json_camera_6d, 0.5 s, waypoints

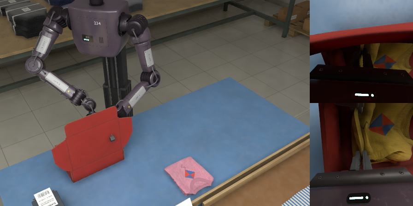R -323 210 1915, 19 96 19, -83 26 -50, 6. L -253 271 1834, 1 88 47, -93 18 -33, 7. Base. Camera 1350, -1 -80 -60
{"right": {"position": [-0.323, 0.210, 1.915], "rotation": [0.526, 0.059, -0.848, -0.828, 0.262, -0.495], "gripper": 0.006}, "left": {"position": [-0.253, 0.271, 1.834], "rotation": [0.377, 0.433, -0.819, -0.926, 0.182, -0.330], "gripper": 0.007}, "base": [0.000, 0.000, 0.000]}

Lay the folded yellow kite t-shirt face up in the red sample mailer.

{"right": {"position": [-0.319, 0.208, 1.918], "rotation": [0.517, 0.061, -0.854, -0.830, 0.282, -0.482], "gripper": 0.004}, "left": {"position": [-0.248, 0.271, 1.836], "rotation": [0.377, 0.435, -0.818, -0.926, 0.192, -0.324], "gripper": 0.008}, "base": [0.000, 0.000, 0.000]}
